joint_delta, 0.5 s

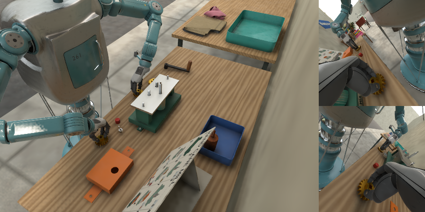R joints 45 64 -64 116 89 -53 -52, 348 -202 29, 0 0 -100, 0 100 0, 18, tips 16 30 123, 22 64 124, 4 64 124. L joints 65 61 -92 125 77 -41 -30, 314 148 29, 0 0 -100, -2 100 0, 18, tips 16 -32 123, 21 -63 125, 4 -65 125. Torso joints 307. Base. Camera 861 -609 797, -35 63 -69, 87 49 1

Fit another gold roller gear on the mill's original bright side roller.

R542528530555531455547485t501519494i499488497m501492498 L587534518572562445539485t502480492i499513495m500507497 B500500500
